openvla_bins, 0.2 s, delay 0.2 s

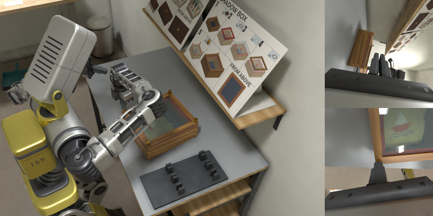R -176 -4 1405, 0 70 72, 63 56 -54, 0. L -290 -186 1544, 96 23 -17, 4 -69 -72, 4. Base. Camera 1945, 0 -70 -72

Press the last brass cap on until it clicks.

128 130 130 128 128 128 1 128 128 128 128 128 128 16 128 128 128
